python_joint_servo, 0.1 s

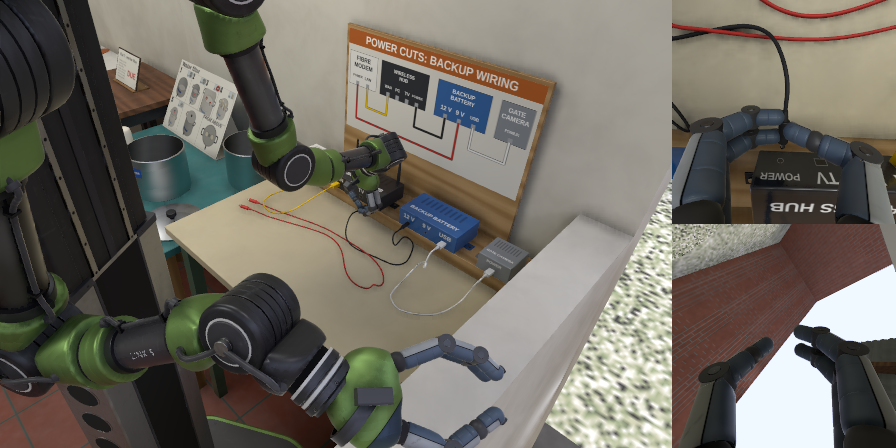R joints 1 -19 141 -16 -57 -52, 532 -201 458, 93 35 -8, -26 81 53, 22, tips 0 -20 146, 12 19 147, -12 19 147. L joints 58 9 71 -40 -86 -86, 242 612 52, -3 -4 -100, -85 53 1, 1, tips 0 8 124, 12 -9 129, -12 -10 130. Torso joints 830. Base. Camera 458 -499 865, -20 77 -61, 96 27 2
right.servo_j([0.016, -0.336, 2.458, -0.283, -0.990, -0.912])
right.gripper.move(0.022)
right.move_thumb(0.000, -0.020, 0.146)
right.move_index(0.012, 0.019, 0.147)
right.move_middle(-0.012, 0.019, 0.147)
left.servo_j([1.009, 0.162, 1.246, -0.706, -1.494, -1.495])
left.gripper.move(0.001)
left.move_thumb(0.000, 0.008, 0.124)
left.move_index(0.012, -0.009, 0.129)
left.move_middle(-0.012, -0.010, 0.130)
torso.move(0.830)
base.move(0.000, 0.000, 0.000)

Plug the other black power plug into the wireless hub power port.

right.move_thumb(0.000, -0.021, 0.146)
right.move_index(0.012, 0.018, 0.146)
right.move_middle(-0.012, 0.018, 0.147)
left.servo_j([1.009, 0.185, 1.215, -0.699, -1.486, -1.490])
left.gripper.move(0.000)
left.move_thumb(0.000, -0.009, 0.111)
left.move_index(0.012, 0.008, 0.117)
left.move_middle(-0.012, 0.008, 0.117)
